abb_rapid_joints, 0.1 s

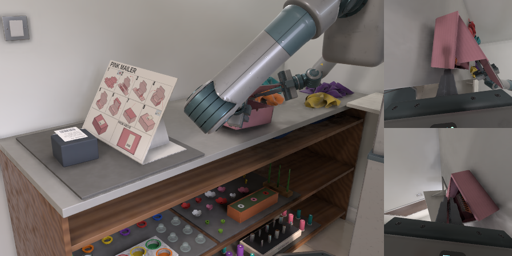R joints 45 65 -106 121 -77 -34 -119, 479 -189 960, 70 67 -27, -46 13 -88, 6. L joints 29 48 -75 121 -132 25 -100, 412 20 914, 22 -82 -54, 13 -52 84, 0. Torso joints 872. Base. Camera -246 1227 1381, 57 -74 -35, -79 -61 2
T_ROB_R: MoveAbsJ [45.2,65.4,-106.2,121.1,-76.9,-33.7,-118.6], vmax, fine, tool0;
T_ROB_R: g_MoveTo 6.1;
T_ROB_L: MoveAbsJ [28.6,48.0,-74.7,121.4,-132.1,25.5,-99.9], vmax, fine, tool0;
T_ROB_L: g_MoveTo 0.0;
Set_torso [872.4];
Set_base [0.0,0.0,0.0];

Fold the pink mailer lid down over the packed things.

T_ROB_R: MoveAbsJ [45.0,65.4,-106.1,120.8,-78.6,-33.5,-117.0], vmax, fine, tool0;
T_ROB_R: g_MoveTo 0.0;
T_ROB_L: MoveAbsJ [32.8,45.4,-76.0,117.4,-129.4,29.9,-100.3], vmax, fine, tool0;
Set_base [0.1,0.0,0.0];
